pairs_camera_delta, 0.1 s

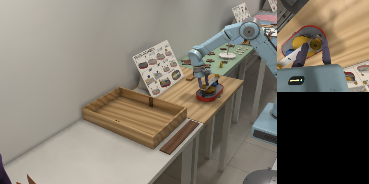R 381 -39 1674, 20 96 19, -86 26 -44, 40. Base. Camera 1702, -4 -89 -46

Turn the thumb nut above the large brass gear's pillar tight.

position x=+5 y=+2 z=-6 rotation rx=+0.7 ry=-20.5 rz=-9.1 | base forward=+0 left=+0 turn_left=+0.0
